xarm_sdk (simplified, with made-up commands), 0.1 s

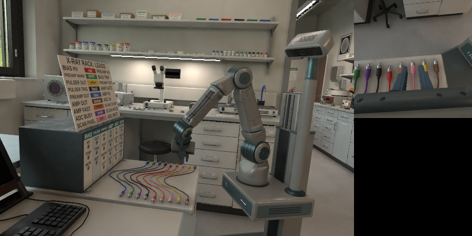R 409 -82 52, -21 -57 -79, -94 34 0, 23. Base. Camera 711 1079 439, -21 -97 -15, -98 21 6
arm.set_servo_cartesian([408.9, -82.3, 51.9, -179.9, -37.4, -110.1])
arm.set_gripper_position(179)
base.move(0.0, 0.0, 0.0)

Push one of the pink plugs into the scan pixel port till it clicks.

arm.set_servo_cartesian([408.1, -85.7, 46.8, -179.9, -37.4, -110.0])
